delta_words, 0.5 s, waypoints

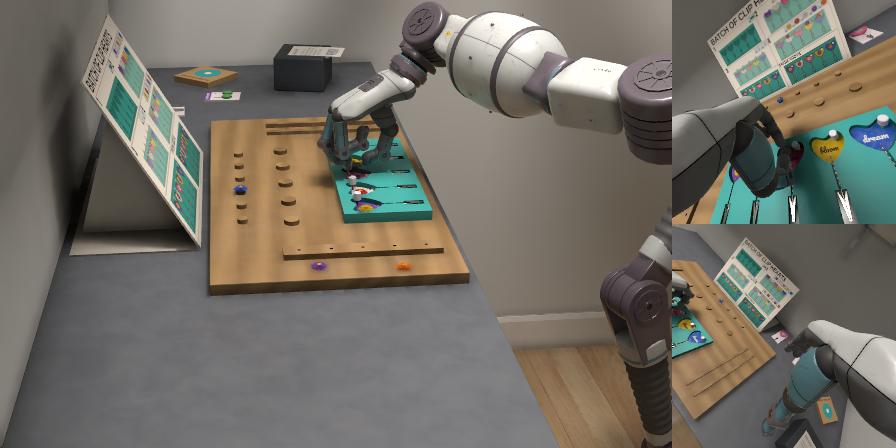R -13 412 2168, 0 100 0, -88 0 -47, 119, tips 21 -14 152, 30 130 154, 6 130 155. L 30 646 1738, -5 100 -2, 94 6 35, 7, tips 24 -37 133, 27 -73 136, 9 -55 81. Camera 696, 0 40 92, 100 0 0

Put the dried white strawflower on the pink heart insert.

R right 0 L left 1 down 12 near 1 tipaway 0 close 7t500496499i501503498m500500500
